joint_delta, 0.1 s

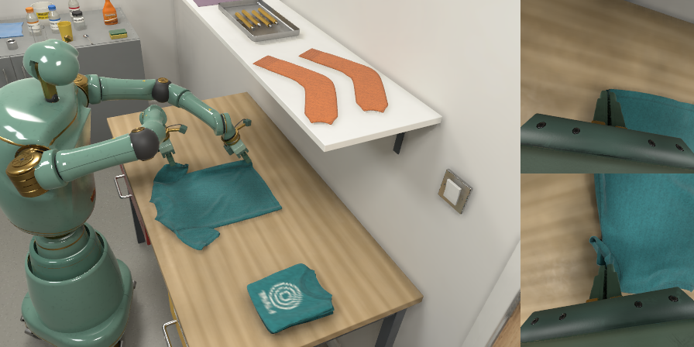R joints 114 -6 -106 95 -116 82 -120, 431 116 87, 21 9 -97, 34 -94 -1, 2. L joints 93 21 -92 64 81 -81 94, 717 178 48, 47 14 -87, 34 -94 3, 2. Torso joints 242. Base. Camera 634 -1285 1142, 7 78 -62, 100 -7 3

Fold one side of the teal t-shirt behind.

R499582515550513475481499 L507468491470502486503498 B500500500
